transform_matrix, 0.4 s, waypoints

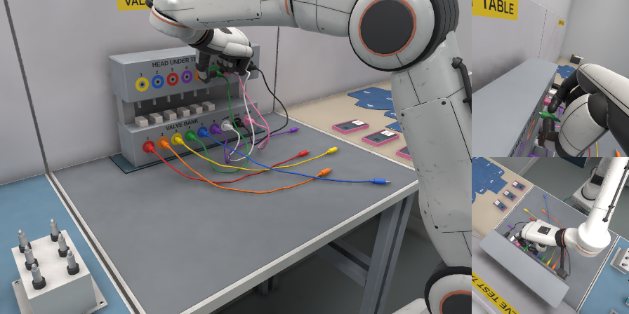R 768 15 1060, 46 -19 -87, 13 -95 28, 2, tips 25 49 155, 26 81 157, 9 64 89, -14 61 80, -31 60 72. Base. Camera -83 460 1312, 77 -45 -45, -50 -87 1
matrix: 0.877 0.126 0.464 0.768 0.238 -0.953 -0.190 0.015 0.418 0.277 -0.865 1.060; gripper: 0.002; thumb: 0.025 0.049 0.155; index: 0.026 0.081 0.157; middle: 0.009 0.064 0.089; ring: -0.014 0.061 0.080; little: -0.031 0.060 0.072
base: 0.000 0.000 0.000

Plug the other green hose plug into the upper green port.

matrix: 0.827 0.123 0.549 0.748 0.252 -0.954 -0.165 0.014 0.504 0.275 -0.819 1.057; gripper: 0.000; thumb: 0.024 0.055 0.155; index: 0.027 0.075 0.157; middle: 0.008 0.062 0.105; ring: -0.014 0.057 0.094; little: -0.029 0.056 0.084
